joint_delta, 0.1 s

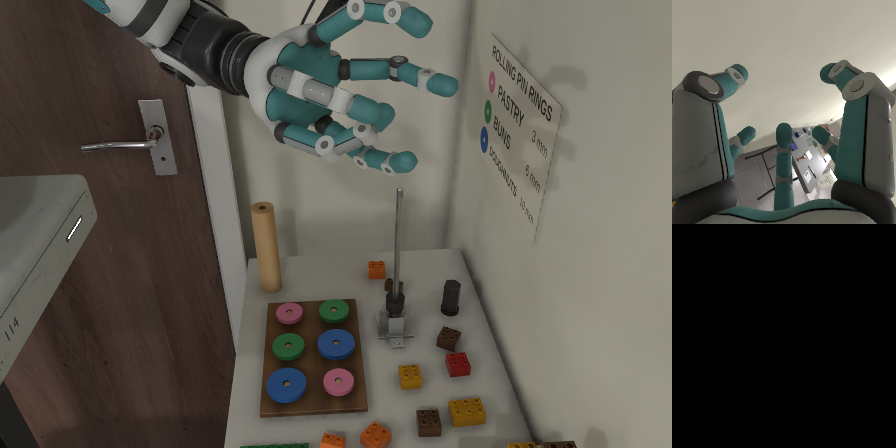R joints -19 -4 139 -108 67 -127, 557 -60 1254, 74 -67 -7, -67 -73 -10, 67, tips 0 -74 147, 70 -23 147, 28 38 147, 2 -3 130, -45 -14 147. Torso joints 708. Base. Camera 506 -480 1444, 1 82 -57, 100 -3 -3

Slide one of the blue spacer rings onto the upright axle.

R500500500500500500507t500500500i500500500m500500500r507490486l500500501
